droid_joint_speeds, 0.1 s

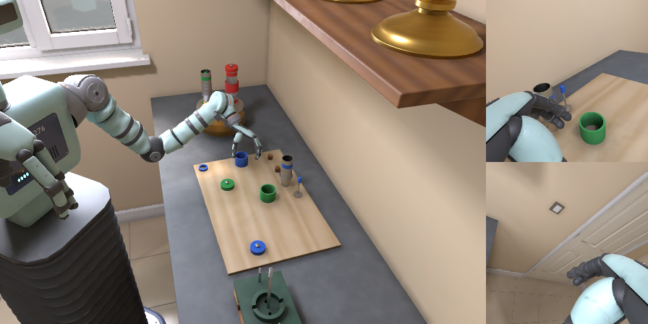R joints 124 67 -70 69 135 -121 73, 497 -261 632, 0 0 -100, 100 0 0, 81, tips 13 -10 103, 18 89 104, 3 90 105. L joints 17 22 52 94 86 -116 35, 421 493 138, 18 -55 -82, -95 -32 0, 64, tips 13 -1 104, 20 -78 105, 5 -78 105. Torso joints 353. Base. Camera 841 -446 920, -33 71 -62, 91 42 0

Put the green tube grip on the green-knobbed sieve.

[0.02, -0.01, 0.00, -0.01, 0.01, -0.01, 0.00, 0.00, 0.000, 0.000, 0.000, 0.000, 0.000, 0.000, 0.000, 0.000, 0.000, 0.42, -0.12, -0.02, -0.75, -0.40, 0.53, -0.51, 0.20, 0.000, 0.000, 0.000, 0.000, 0.000, 0.000, 0.000, 0.000, 0.000, -0.004, 0.000, 0.000, 0.00]
